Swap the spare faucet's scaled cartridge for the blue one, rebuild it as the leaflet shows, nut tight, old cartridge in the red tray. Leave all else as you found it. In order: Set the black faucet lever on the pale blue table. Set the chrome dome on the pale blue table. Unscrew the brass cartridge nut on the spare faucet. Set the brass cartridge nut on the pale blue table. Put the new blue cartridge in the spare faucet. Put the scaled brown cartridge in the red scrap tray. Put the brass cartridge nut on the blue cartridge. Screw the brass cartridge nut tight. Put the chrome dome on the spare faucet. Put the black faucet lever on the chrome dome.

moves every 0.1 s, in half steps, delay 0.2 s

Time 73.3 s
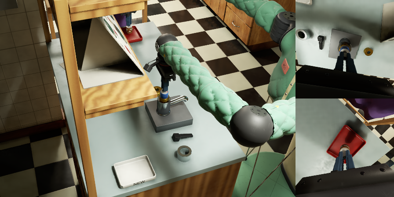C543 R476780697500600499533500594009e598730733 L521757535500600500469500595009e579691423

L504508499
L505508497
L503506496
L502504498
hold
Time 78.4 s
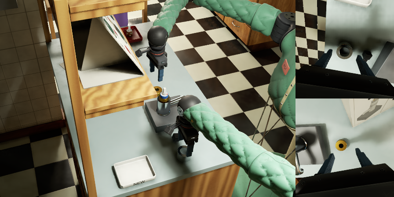C543 R514777578500600501452499587066e558726696 L540785480500600500469500595076e617712381

R502526502500500500500
hold
hold
hold
hold
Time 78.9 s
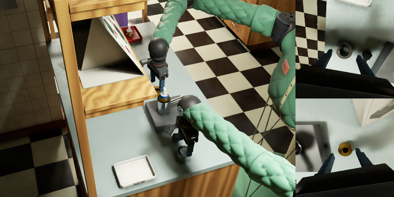C543 R515787575500600500450500587066e556731694 L541785481500600500469500595076e617712381

R502498502 L502498502
R501500504 L501498504
hold
hold
R502496502
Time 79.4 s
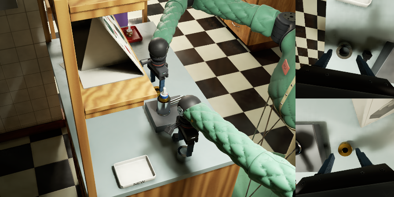C543 R514787575500600500450500587066e556731694 L541785481500600500469500595076e617712381

hold
R502500502
R502518500
R502538500
R502546500
R502544502
R502524500
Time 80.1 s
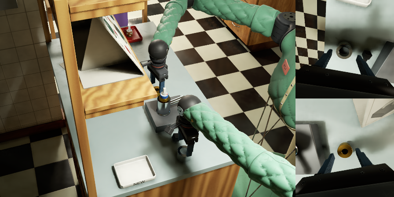C543 R515791575500600500450500587066e556733694 L541785481500600500469500595076e617712382

R502510500
hold
hold
R502496502500500500470
hold
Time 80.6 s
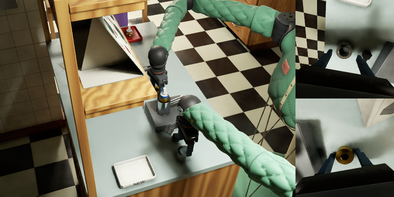C543 R514798575500600500450500587066e556736694 L541785481500600500469500595076e617712382

hold
hold
hold
hold
R502474500
R502448500e495476493 Le492504503
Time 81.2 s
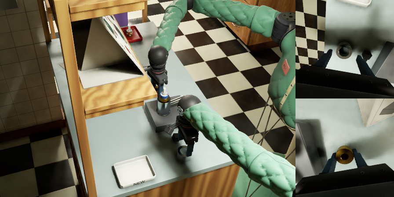C543 R514798575500600500450500587050e556736694 L540785481500600500469500595076e617712382

R502420500
R502402500
R502394500
R502386498
R503390490e489452478
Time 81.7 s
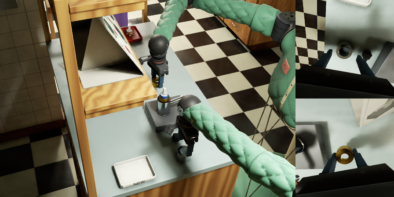C543 R514781575500600500450500587050e556730695 L541785481500600500469500595076e617712382

R505394479e484452469
R510402457500498500500e475456452
R515416436e467460437
R516438415500498500500
R520462404500498500500
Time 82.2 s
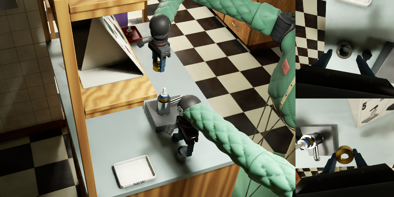C543 R516754569500600500449500586050e554717690 L541785481500600500469500595076e617712381

R521476396500496500500
R521486398
R519504410e466498414
R516520428498498502500e473506432
R510534459
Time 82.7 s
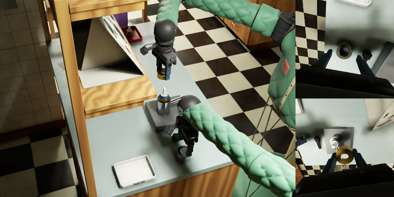C543 R520747543501600501448500585050e544710668 L540785481500600500469500595076e617712382

R504542486
R502544500
R504542503
R504540501
R504534501
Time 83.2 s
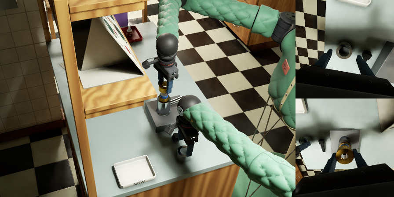C543 R521757535500600500447500585050e540713659 L540785481500600500469500595076e616712382

R502522502
hold
R502500502
hold
L502496502
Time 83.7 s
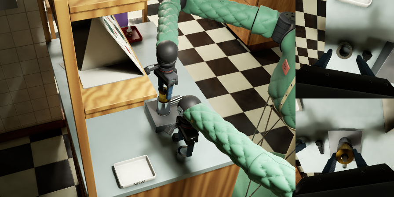C543 R521764535500600500447500585050e540718660 L541785481500600500469500595076e617712382

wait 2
R502498502
R502502502
R502504502
R502504502
R502504502
R502506502
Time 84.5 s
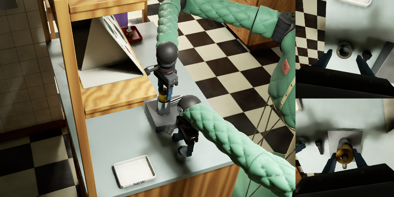C543 R521765535500600500447500585050e540718660 L540785481500600500469500595076e616712382

R502498502
hold
hold
hold
hold
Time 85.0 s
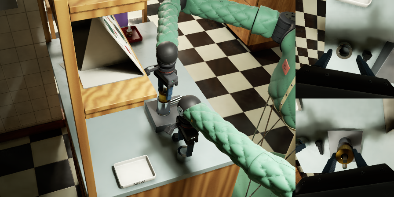C543 R521765535500600500447500585050e540718660 L540785481500600500469500595076e616712382

hold
R502500502
R502504502
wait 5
R502502502
R501498504
R501496504
R501496504
hold
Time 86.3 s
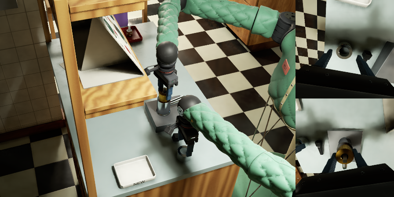C543 R521765535500600500447500585050e540718660 L540785481500600500469500595076e616712382

R502498502
R502500502
R502504502
R502506502
R502498502
hold
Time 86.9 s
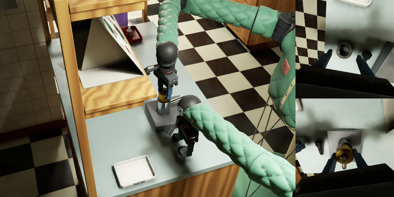C543 R521765535499600499447500585050e540719660 L541785481500600500469500595076e617712382

hold
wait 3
R502500502
R502504502
hold
hold
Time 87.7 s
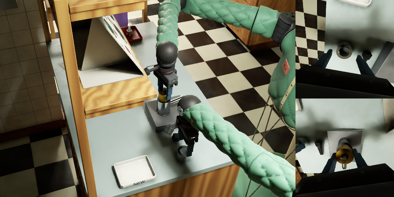C543 R521765535500600500447500585050e540719660 L541785481500600500469500595076e616712382

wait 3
R502502502
R502498502
R502496502
R500496500
hold
R502498502
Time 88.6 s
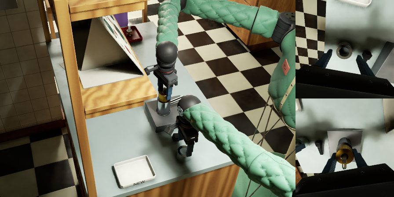C543 R521765535500600500447500585050e540719660 L540785481500600500469500595076e616712382

R504500503
R504504503
R502504502
hold
R502496502
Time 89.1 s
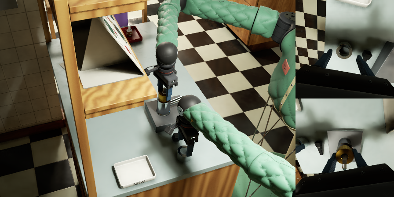C543 R521766535500600500447500585050e540719660 L541785481500600500469500595076e617712382

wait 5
R502498502500544500500
R502498502500590500500
R502500502500612498500e499492494
R502500502500614498500
R502500502500614500500
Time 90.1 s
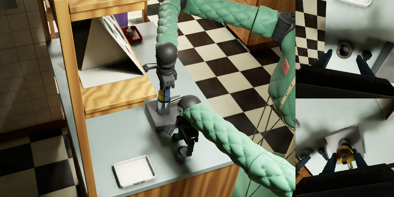C543 R521766535500600500485500599050e540719660 L541785481500600500469500595076e616711382

R502500502500616500500
R502500502500614500500
R502500502500612500500e499492494
R502500502500614500500
R502500502500616500500
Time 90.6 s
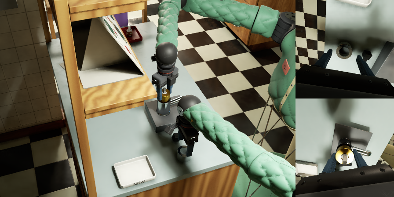C543 R521766535500600500577500564050e540715660 L541785481500600500469500595076e616712382

R502500502500614500500e499490492
R502500502500612500500
R502500502500614500500
R502500502500616500500e499492494
R502500502500616500500
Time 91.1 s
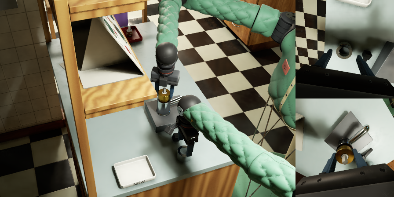C543 R521766535500600500594500467050e541711660 L541785481500600500469500595076e616712382

R502500502500612500500e501486496
R502500502500612500500
R502500502500616500500
R504500503500614500500
R504500503500612500500e501484492
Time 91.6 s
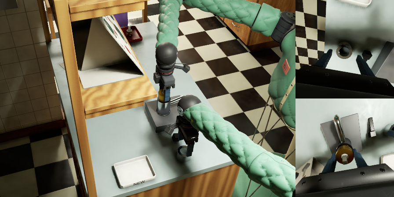C543 R521766535500600500519500402050e541706659 L541785481500600500469500595076e616712382

R502500502500614500500
R502500502500616500500
R502500502500614500500
R502500502500608500510e501484492
R502500502500566500507
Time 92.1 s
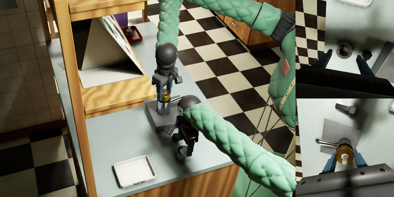C543 R521766535500600500425500433050e543701659 L541785481500600500469500595076e616712382

R502500502500526500500
hold
R502494502500492500500
R504494503500454500500
R504496503498412500500
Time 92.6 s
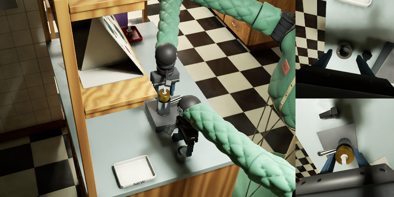C543 R521767535500600500405500467057e543698659 L540785481500600500469500595076e616712382

R502498502498390500500e491530495
R502500502500386500500
R502496502500384502500
R502498502500386502500
R502498502500386500500e493526495
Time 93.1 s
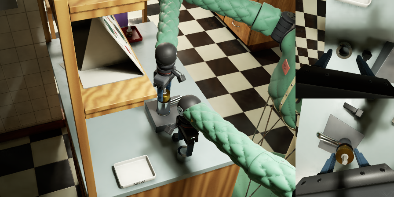C543 R521766535500600500460500408057e542702659 L540785481500600500469500595076e616711382

R504498501500386500500
R502498502500386500500
R502498502500386500500
R502496502498388500500e494524497
R502498502498384500500
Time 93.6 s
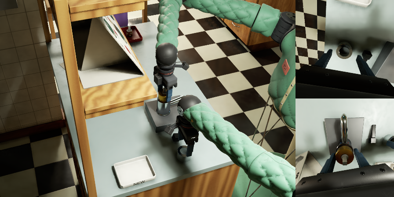C543 R521767535500600500558500418057e541708660 L541785481500600500469500595076e617712382

R502498502500384500500
R502498502500386500500e495522495
R502496502500386500500
R502496502500386500500
R504498503500386500500
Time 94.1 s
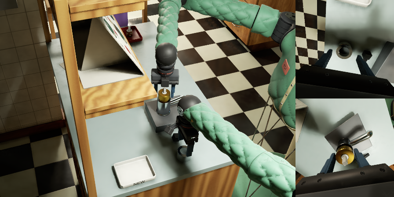C543 R521766535500600500600500508057e540712660 L540785481500600500469500595076e616712382

R502498502500386500500e495520493
R502498502498388500500
R502496500498384500500
R502498502500384500500e495522493
R502498502500386500500
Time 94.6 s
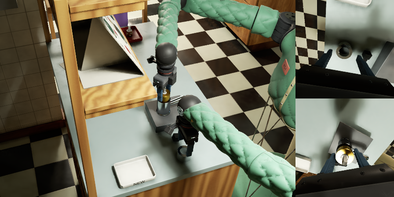C543 R521766535500600500545500589057e540716660 L540785481500600500469500595076e616712382

R502496502500386500500
R502498502500394500500e497514495
R502498502500430502500
R504498503500472502500
hold
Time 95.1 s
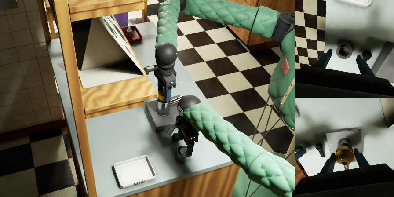C543 R521766535500600500451500587057e539720660 L540785481500600500469500595076e617712382

R502496502500500500479
hold
hold
R502498502
R502498502500508500500
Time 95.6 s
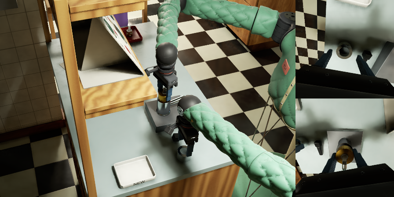C543 R521766535500600500446500584050e539719660 L541785481500600500469500595076e617711382

R502498502500546500500
R502498502500588500500
R502498502500610500500
R502498502500614500500e499492494
R502498502500614500500
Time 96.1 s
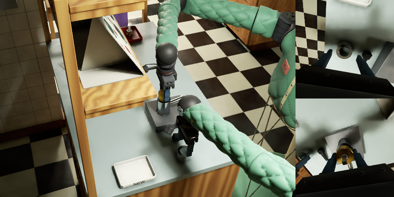C543 R521766535500600500485500599049e539719660 L541785481500600500469500595076e616711382

R502498502500616500500
R502498502500616500500e499492494
R502498502500612500500
R502498502500614500500
R502498502500614500500e500490498
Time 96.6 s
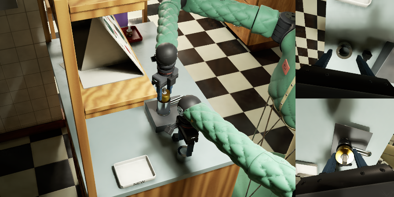C543 R521766535500600500577500563049e540715660 L540785481500600500469500595076e616712382

R501498504500614500500
R501498504500612500500
R502498502500616500500
R502498502500616500500e499488492
R504498503500614500500
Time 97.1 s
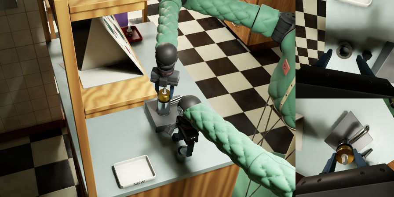C543 R521766535500600500594500467049e541711660 L541785481500600500469500595076e616712382

R504498503500612500500
R504498503500614500500e501488496
R504498503500612500500
R504498503500616500500
R504498503500616500500e499488490
